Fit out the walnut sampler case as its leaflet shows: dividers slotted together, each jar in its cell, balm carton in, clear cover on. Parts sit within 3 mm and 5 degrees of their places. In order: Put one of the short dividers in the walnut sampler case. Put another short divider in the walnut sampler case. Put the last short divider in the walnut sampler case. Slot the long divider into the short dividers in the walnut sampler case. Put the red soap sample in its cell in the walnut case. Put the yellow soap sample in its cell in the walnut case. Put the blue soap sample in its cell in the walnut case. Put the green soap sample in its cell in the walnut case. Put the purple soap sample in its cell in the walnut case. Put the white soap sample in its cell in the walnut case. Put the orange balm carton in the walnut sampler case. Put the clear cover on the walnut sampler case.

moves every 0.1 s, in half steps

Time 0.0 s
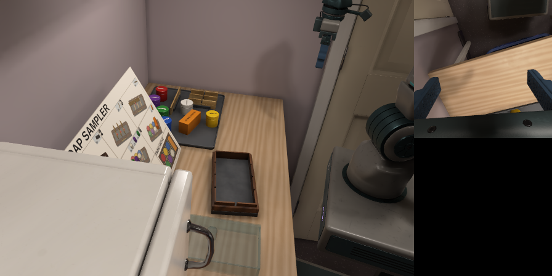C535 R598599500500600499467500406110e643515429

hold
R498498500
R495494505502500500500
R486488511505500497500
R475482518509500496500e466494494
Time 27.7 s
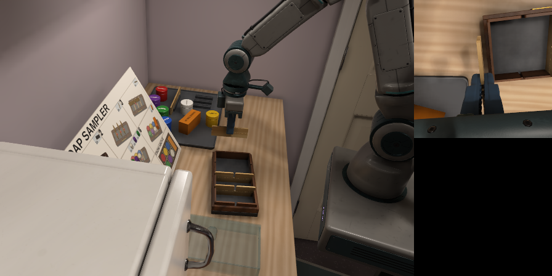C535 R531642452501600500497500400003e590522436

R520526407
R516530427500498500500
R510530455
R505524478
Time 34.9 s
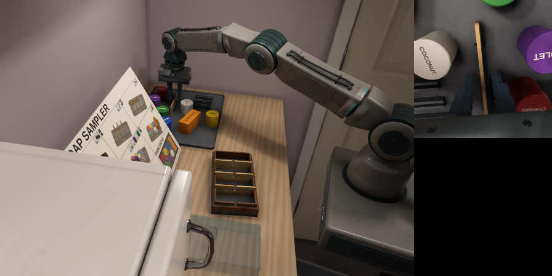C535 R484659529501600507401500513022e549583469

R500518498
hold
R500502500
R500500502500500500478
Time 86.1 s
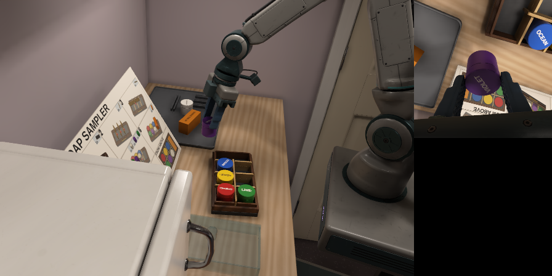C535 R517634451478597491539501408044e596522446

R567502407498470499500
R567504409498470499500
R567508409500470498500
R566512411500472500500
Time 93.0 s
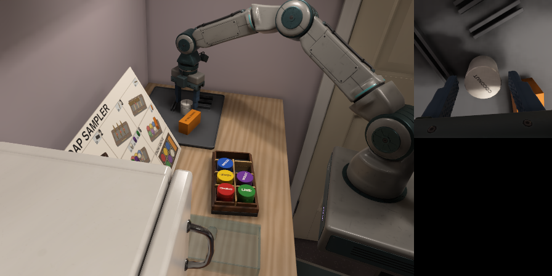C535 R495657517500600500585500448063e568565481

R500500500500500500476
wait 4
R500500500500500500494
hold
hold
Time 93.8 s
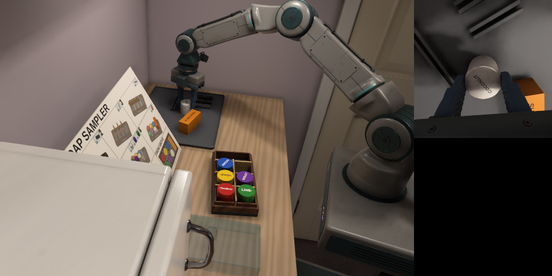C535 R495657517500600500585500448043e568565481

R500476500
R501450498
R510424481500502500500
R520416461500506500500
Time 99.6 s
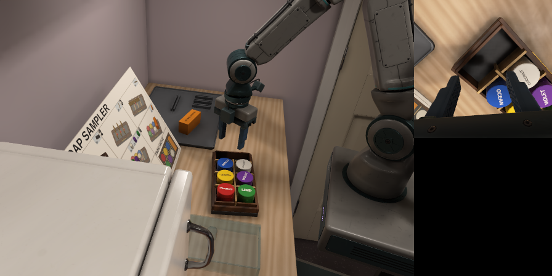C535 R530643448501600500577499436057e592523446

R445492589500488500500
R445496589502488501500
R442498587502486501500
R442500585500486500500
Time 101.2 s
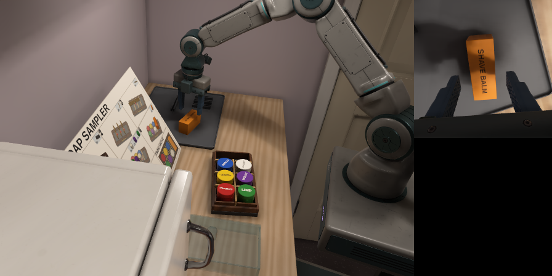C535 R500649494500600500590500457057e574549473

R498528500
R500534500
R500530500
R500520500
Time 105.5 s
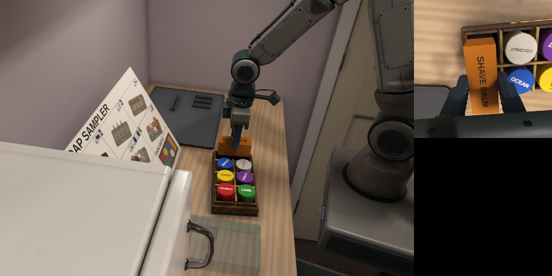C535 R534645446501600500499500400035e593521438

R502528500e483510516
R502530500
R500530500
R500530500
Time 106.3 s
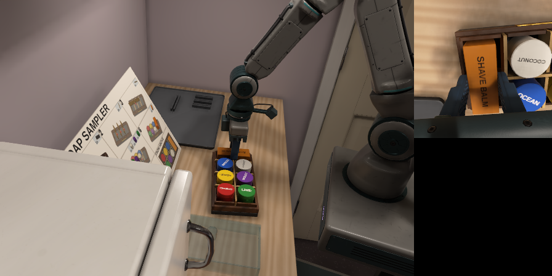C535 R534654446501600500499500400035e586525442

hold
R500500500
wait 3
R500500500500500500514
R500500500500500500511
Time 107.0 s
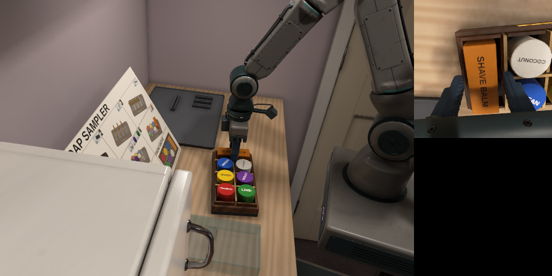C535 R534654446501600500499500400049e586525442

hold
hold
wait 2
R499482496
R497462488
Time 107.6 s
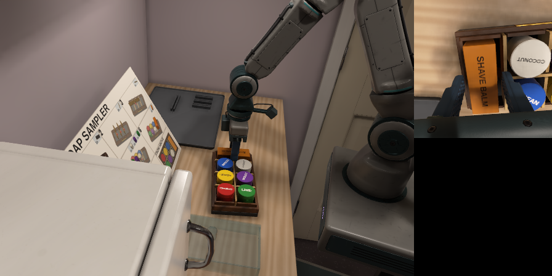C535 R534653446501600500499500400046e587525441

R491454459
R485460427500498500500
R480470406
R479476400498498500496
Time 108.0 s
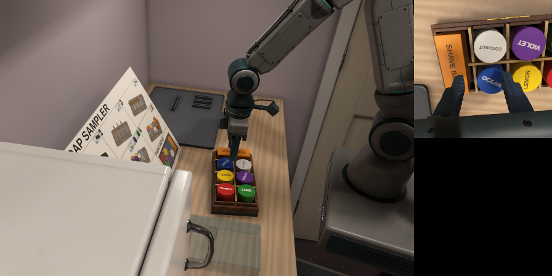C535 R531645432501600501500501400046e591521434

R479484400498498500500
R479490400500498500500
R478494396500498500500
R478496396498498500500
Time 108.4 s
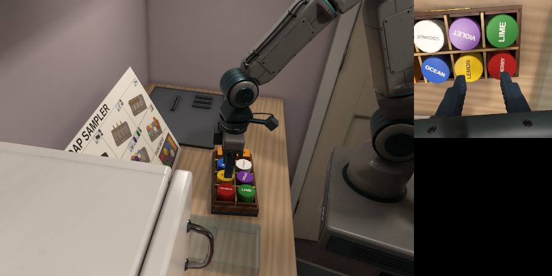C535 R527642411500600501502501400042e587522427

R479496398498498500500
R479498398
R479502398500496500500
R479506400
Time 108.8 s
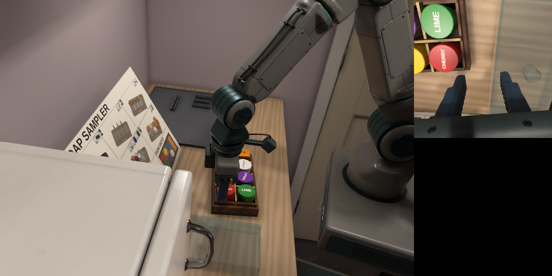C535 R522642389500600500503500400042e581525419

R482510412
R485512427
R489512451498498500500
R493512471
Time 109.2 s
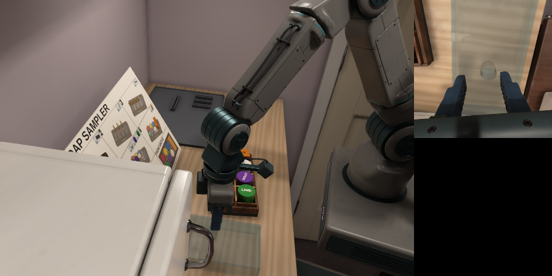C535 R519644373500600500505500400042e574529412

R497508488
hold
hold
hold
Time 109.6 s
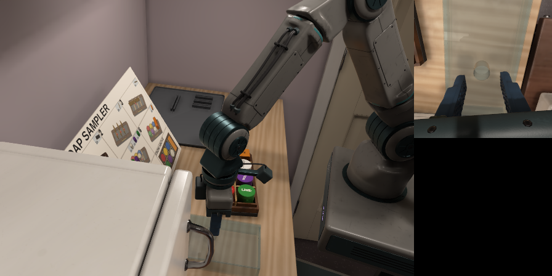C535 R518645372500600500505500400042e573530412

hold
R500520502
R499540502
R499548502502500501500e472520496
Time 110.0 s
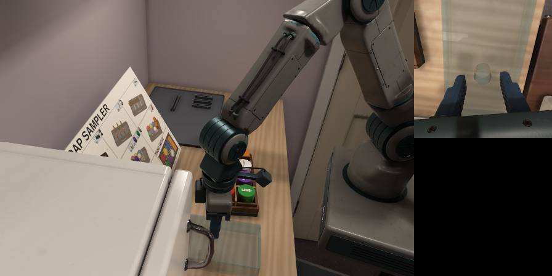C535 R518649372500600500505500400042e571532411

R500542500e476518495
R500528500e485512495
R500514500e493506497
R500504500e498502500
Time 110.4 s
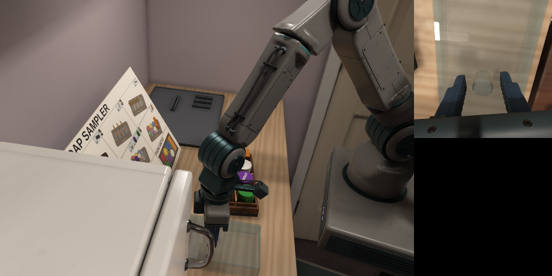C535 R518656372500600501505501400042e567535410

hold
hold
R500500500500500500474
hold
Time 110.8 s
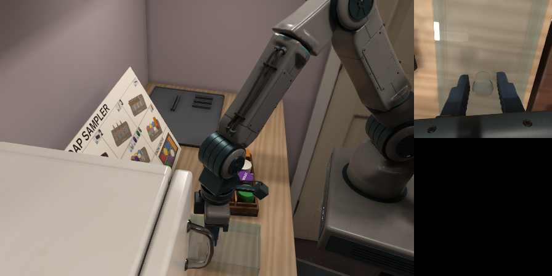C535 R518656372500600501505501400023e567535410

hold
hold
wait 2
R500478502500506500490
R501456504500514500500
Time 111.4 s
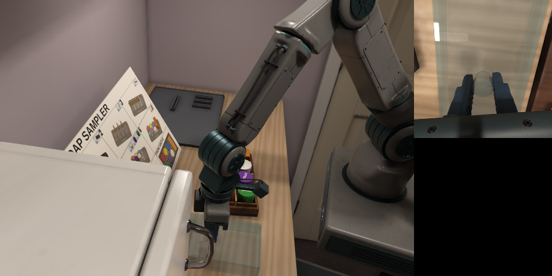C535 R518653372500600501502501400023e568534411

R506438515498528500500
R509430531498544500500
R514434550500552500500
R519444565500554500500
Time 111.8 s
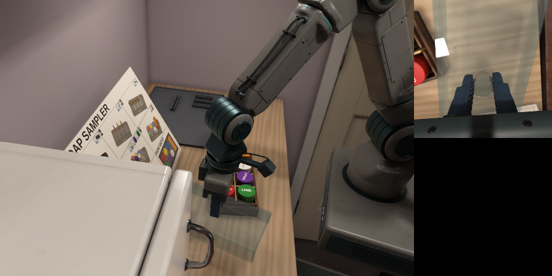C535 R520640380500600500470500405023e578527414

R523458575500554498500
R524466579500554498500
R523476581500554500500
R523482583500554500500
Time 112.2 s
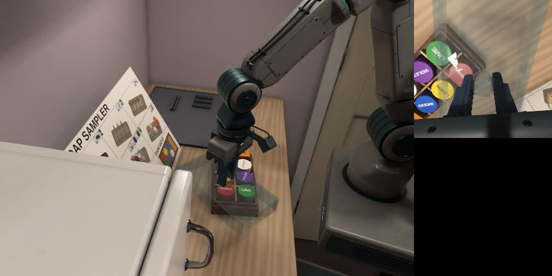C535 R525634397500600500434500425023e590521418

R526488584500554500500
R526494584500554500500
R526502584502554500500
R523508583502554500500
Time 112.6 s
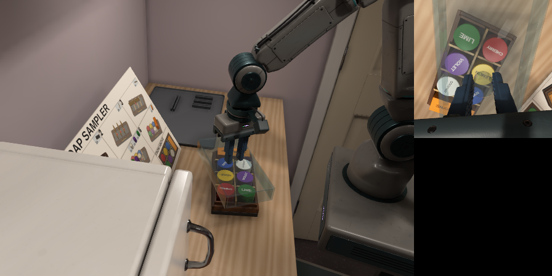C535 R531633415500600500410500457023e597518421

R521514571500548500500
R517520558500540500500
R510520535500526500500
R506518517500516500500
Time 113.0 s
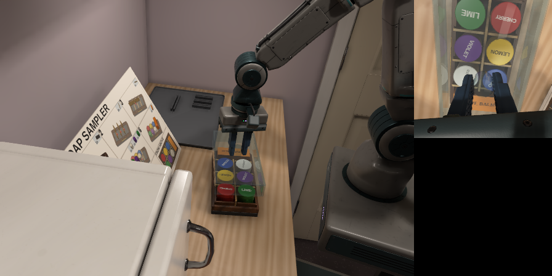C535 R534637425500600500402500481023e598518423

R501510506500508500500
hold
hold
hold
R502506500
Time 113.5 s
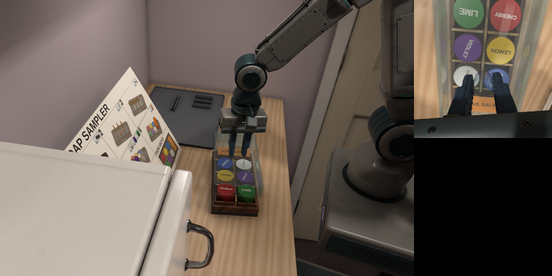C535 R534638426500600500401500484023e597518423

R502514500
R500518500
R500518502
R500520502
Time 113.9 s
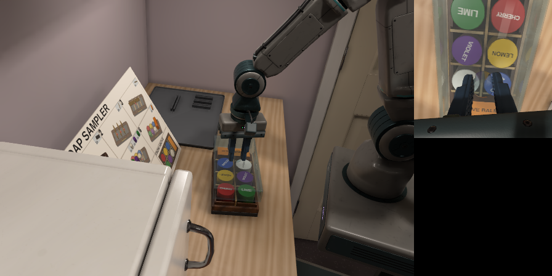C535 R534643426500600500401500484023e594519424

R500520500
R500522500
R500520500
R500516500
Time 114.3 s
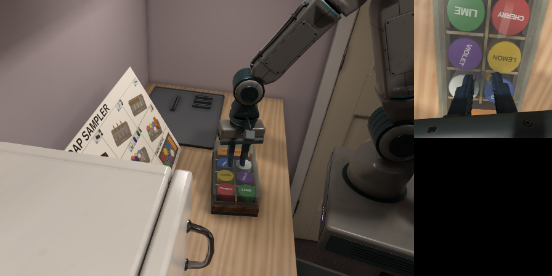C535 R534648426500600500401500484023e590521424

R500510500
hold
hold
R500502500500500500531
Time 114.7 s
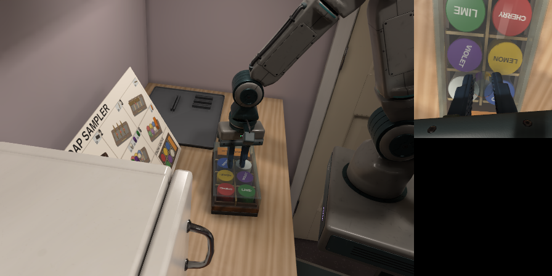C535 R534648426501600500401501484023e589521424

hold
hold
hold
hold
hold
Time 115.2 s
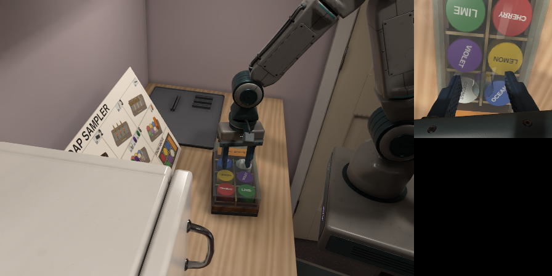C535 R534649426501600500401501483054e589521424

R500480500
R502458501
R508434500
R516420500
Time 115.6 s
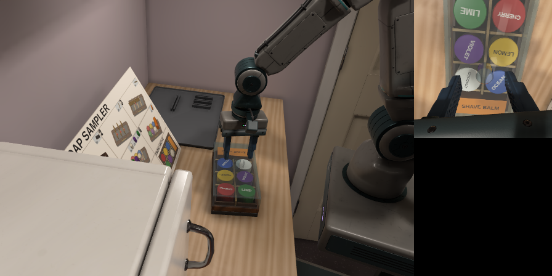C535 R535638426500600500401501484054e595519423

R534414498500500500500
R551416497
R561426496
R561438496
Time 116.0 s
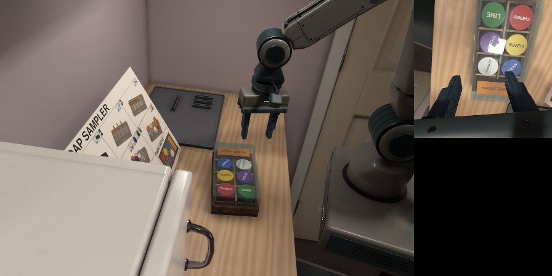C535 R546621425500600500401500484054e616514421

R549456497
R533470499
R516486498
hold
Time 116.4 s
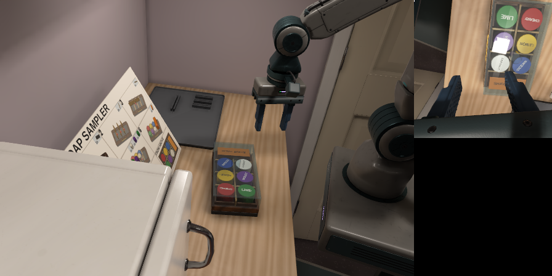C535 R552616425500600500401500484054e627513419

hold
hold
hold
hold
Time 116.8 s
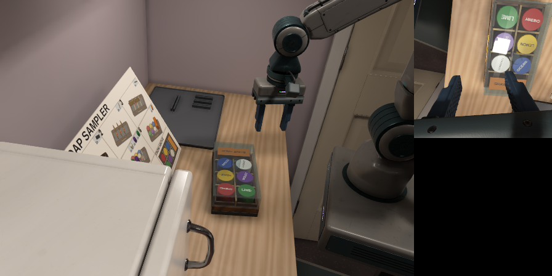C535 R552616425501600500401501484054e627513419

hold
hold
hold
hold
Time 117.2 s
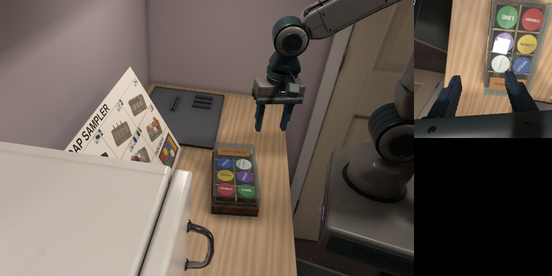C535 R552616425501600500401501484054e627513419

done
